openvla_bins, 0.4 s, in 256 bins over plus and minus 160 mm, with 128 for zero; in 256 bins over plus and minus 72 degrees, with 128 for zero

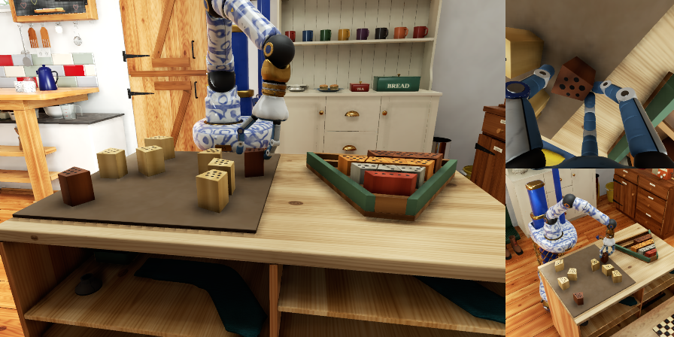R 32 -41 839, -12 94 31, 99 14 -4, 43, tips 0 -66 147, 10 6 147, -10 6 147. Base. Camera 285, -2 -95 -30

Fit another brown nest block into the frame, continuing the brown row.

128 128 128 128 128 128 40 128 142 127 128 128 128 128 128 128 128 128 128
